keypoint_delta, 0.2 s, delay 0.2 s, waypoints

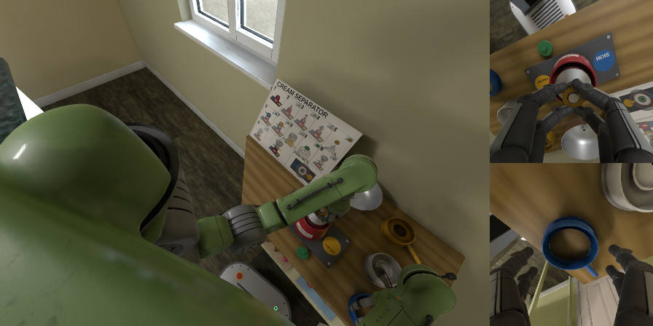R 403 764 -48, 1 97 -24, 100 0 6, 115, tips 18 -66 146, 18 65 147, -18 65 147, -18 -65 147. L 268 653 240, 0 100 -1, -30 1 95, 4, tips 26 6 144, 18 -14 147, -18 -1 143, -18 8 145. Base. Camera 1587, 0 83 56, 100 0 0

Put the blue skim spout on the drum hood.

R497498499500501500500500500t500501500i500500500m500500500r500500500 L493481500487500535512501473t492523503i500487499m500475505r500521502 B500500501
